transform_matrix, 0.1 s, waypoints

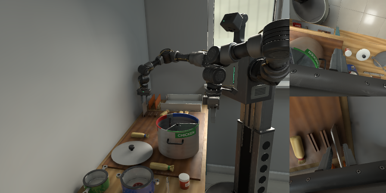R 507 -564 131, 4 -3 -100, 84 -54 5, 28. L 400 285 303, 0 0 -100, 56 83 0, 0. Base. Camera 887 1012 709, -23 -92 -31, -96 26 -9
right matrix: 0.546 0.837 0.042 0.507 0.838 -0.545 -0.028 -0.564 0.000 0.051 -0.999 0.131; gripper: 0.028
left matrix: -0.826 0.564 -0.001 0.400 0.564 0.826 0.003 0.285 0.003 0.002 -1.000 0.303; gripper: 0.000
base: 0.000 0.000 0.000

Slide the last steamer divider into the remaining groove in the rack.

right matrix: 0.550 0.834 0.039 0.507 0.835 -0.549 -0.026 -0.565 -0.001 0.047 -0.999 0.131; gripper: 0.000
left matrix: -0.821 0.571 -0.001 0.399 0.571 0.821 0.003 0.286 0.003 0.002 -1.000 0.303
base: 0.000 0.000 0.001
